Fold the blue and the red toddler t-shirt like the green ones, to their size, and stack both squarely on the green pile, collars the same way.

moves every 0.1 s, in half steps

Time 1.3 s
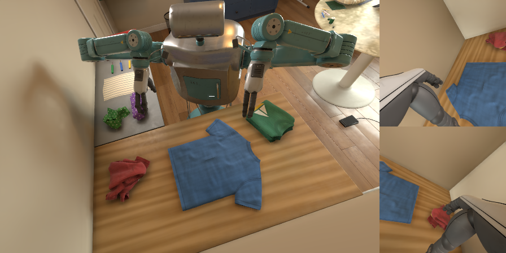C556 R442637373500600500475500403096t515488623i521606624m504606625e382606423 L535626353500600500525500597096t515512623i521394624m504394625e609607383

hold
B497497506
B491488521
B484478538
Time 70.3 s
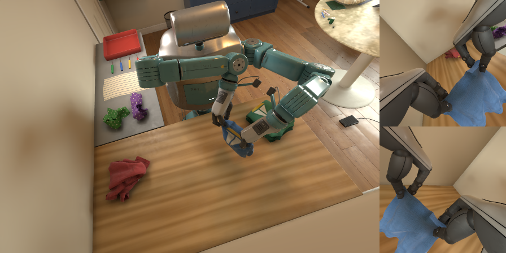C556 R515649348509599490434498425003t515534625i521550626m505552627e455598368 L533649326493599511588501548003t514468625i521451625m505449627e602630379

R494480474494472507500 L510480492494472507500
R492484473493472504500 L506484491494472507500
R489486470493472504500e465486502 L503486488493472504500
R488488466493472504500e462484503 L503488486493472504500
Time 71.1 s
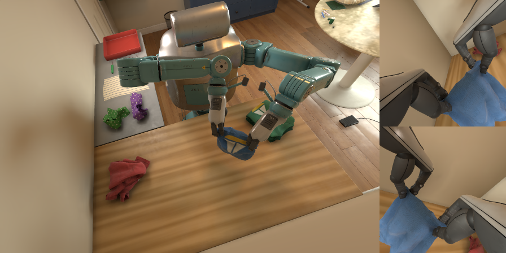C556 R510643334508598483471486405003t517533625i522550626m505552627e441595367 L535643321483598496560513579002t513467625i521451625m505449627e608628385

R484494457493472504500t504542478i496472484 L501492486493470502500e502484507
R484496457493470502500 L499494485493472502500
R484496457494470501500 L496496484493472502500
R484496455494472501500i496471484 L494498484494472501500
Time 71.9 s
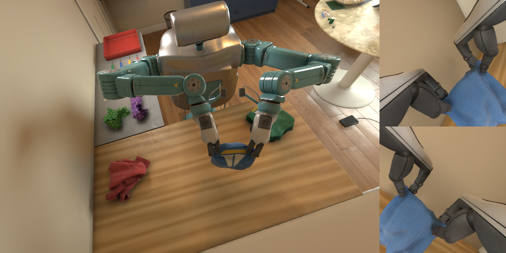C556 R504641315512597478513477404002t518534625i522551626m503550627e422603364 L532641313486597480522523595002t512467624i521451625m505448627e604623382

R487498462496480499500 L487498485496478501500
R492498473496486499500t503542478 L492498490498486501500
R497500487498492500500
L498500500498498500500
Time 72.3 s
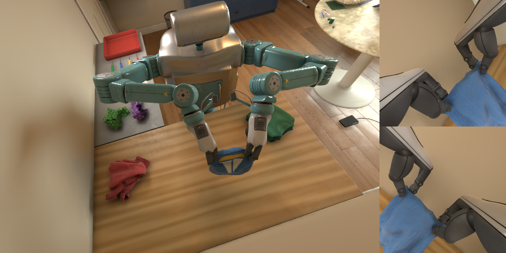C556 R502641309515596478524474406002t518534625i522551626m503550627e418606363 L530641311488596476510525596002t511467624i521451625m505448627e601622380

hold
hold
hold
hold
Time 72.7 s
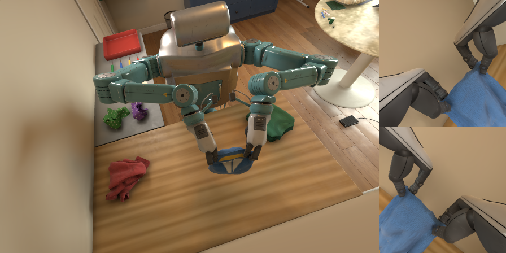C556 R502641309515596478524475406002t518534625i522551626m503550627e418606363 L530641311488596475510526596002t511467624i521451625m505448627e601622380

hold
hold
hold
hold
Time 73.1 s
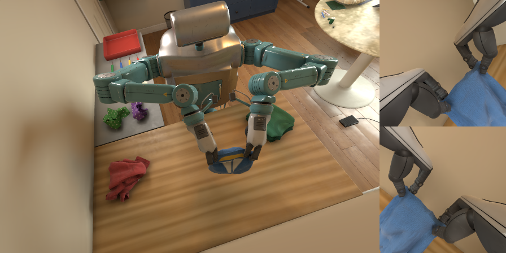C556 R502641309515596478524474406002t518534625i522551626m503550627e418606363 L530641311488596475510526596002t511467624i521451625m505448627e601622380

hold
hold
hold
hold
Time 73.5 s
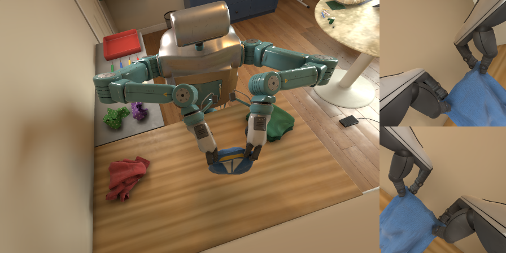C556 R502641309515596478524474406002t518534625i522551626m503550627e418606363 L530641311488596475510526596002t511467624i521451625m505448627e601622380

hold
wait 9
B499500502
B495501509
B488501522
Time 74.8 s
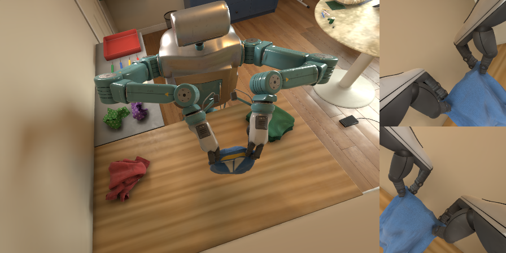C556 R505641310516596478526475407002t518534625i522551626m503550627e419606363 L533641313489596475509526596002t511467624i521451625m505448627e602622382

Lt509458479 B480502536
B474502548
B469503557
B465503565
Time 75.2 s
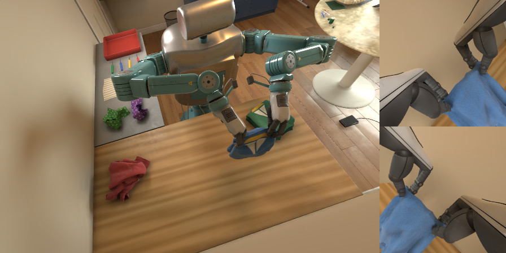C556 R529641326519596481540475412001t519534625i522551626m503550626e434606365 L556641333493596474493526596002t511467624i521452625m505447628e612622409

B462503570
B461502572
B462502572
B464502568
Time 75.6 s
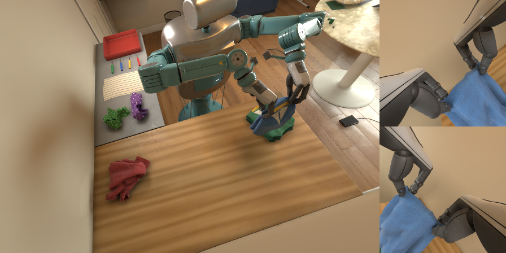C556 R557641354522596485558475423001t520534625i522551626m503549626e456606371 L582641367498596473472526592002t510467624i521452625m505447628e620622453

B467502562
B472502553
B478502542
B484502530
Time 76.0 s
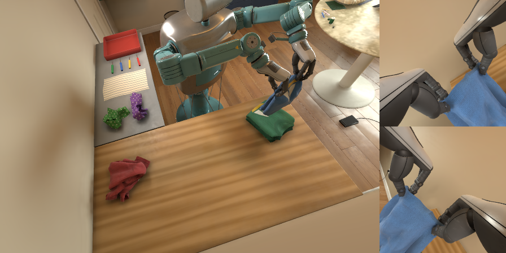C556 R573641377524596489569474433001t520534625i522551626m503549626e471606379 L596641394503596472459526587002t509467624i521452625m505447628e620622487

B491501517
hold
hold
hold
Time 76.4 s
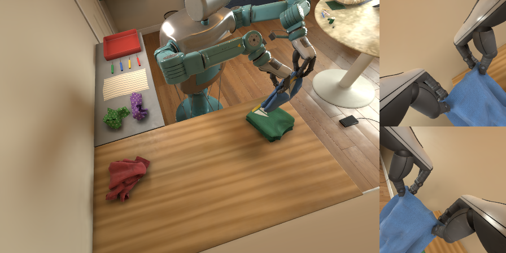C556 R574641379525596489571475434001t520534625i522551626m503548626e474606381 L597641396503596473457526587002t509467624i521452625m505447628e619622493

hold
hold
hold
hold
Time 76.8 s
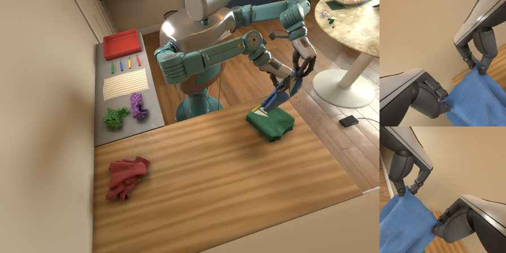C556 R574641380525596489571474434001t520534625i522551626m503548626e474606380 L597641397503596473457526586002t509467624i521452625m505447628e619622493

hold
hold
hold
L500500500
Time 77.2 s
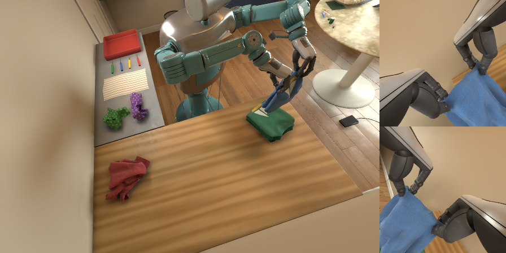C556 R574641380525596489571474434001t520534625i522551626m503548626e474606381 L597641397503596473457526586002t509467624i521452625m505447628e619622493

hold
hold
hold
hold
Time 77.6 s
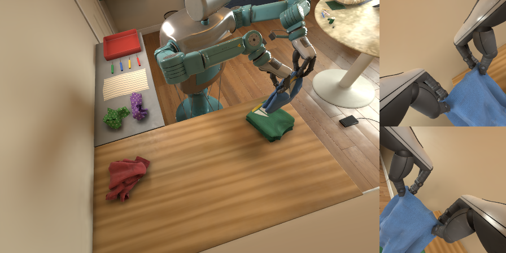C556 R574641380525596489571474434001t520534625i522551626m503548626e474606381 L597641397503596473457526586002t509467624i521452625m505447628e619622493

hold
hold
hold
hold
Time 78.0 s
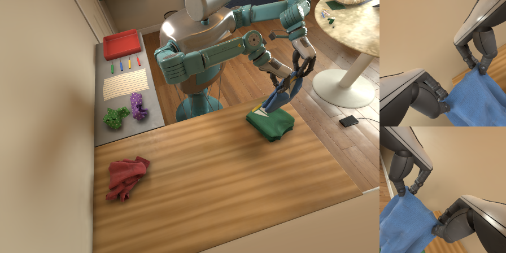C556 R574641380525596489571474434001t520534625i522551626m503548626e474606381 L597641397503596473457526586002t509467624i521452625m505447628e619622493

hold
hold
hold
hold
